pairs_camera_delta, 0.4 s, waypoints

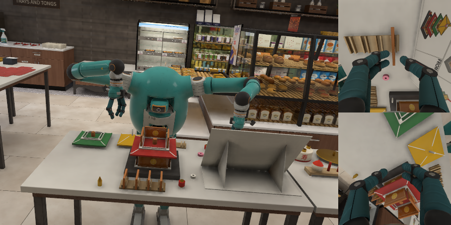R -261 10 1350, -8 94 32, 47 -25 85, 31, tips 0 -24 145, 12 23 146, -12 24 146. L 333 155 1406, -9 94 32, -6 32 -95, 22, tips 0 20 145, 12 -19 147, -12 -19 147. Base. Camera 678, 8 -94 -32

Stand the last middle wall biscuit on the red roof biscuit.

R: position x=+0 y=+0 z=+0 grip=+1 thumb thumb_x=+0 thumb_y=-1 thumb_z=+0 index index_x=+0 index_y=+0 index_z=+0 middle middle_x=+0 middle_y=+0 middle_z=+0 | L: position x=+18 y=+13 z=+9 rotation rx=+0.3 ry=-4.1 rz=-1.9 grip=+1 thumb thumb_x=+0 thumb_y=-1 thumb_z=+0 index index_x=+0 index_y=-1 index_z=+0 middle middle_x=+0 middle_y=+0 middle_z=+0
